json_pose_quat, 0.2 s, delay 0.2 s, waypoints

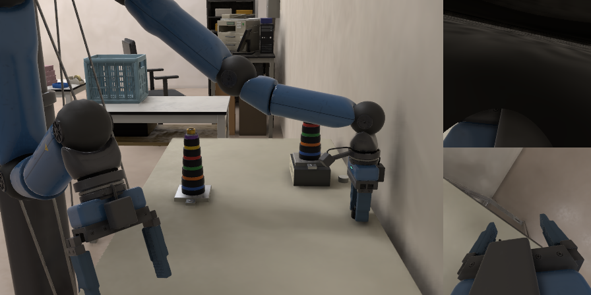R 396 -398 123, 36 -21 -91, -50 -87 0, 94. L 677 162 17, 0 0 -100, 26 -97 0, 49. Base. Camera 689 -862 480, -31 90 -30, 95 32 -1
{"right": {"position": [0.396, -0.398, 0.123], "rotation": [0.056, 0.943, -0.252, 0.208], "gripper": 0.094}, "left": {"position": [0.677, 0.162, 0.017], "rotation": [0.001, -0.992, -0.130, 0.001], "gripper": 0.049}, "base": [0.000, 0.000, 0.000]}

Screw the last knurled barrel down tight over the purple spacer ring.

{"right": {"rotation": [0.054, 0.944, -0.251, 0.207]}, "left": {"position": [0.677, 0.161, 0.017], "rotation": [-0.001, -0.991, -0.131, -0.002], "gripper": 0.026}, "base": [0.000, 0.000, -0.001]}
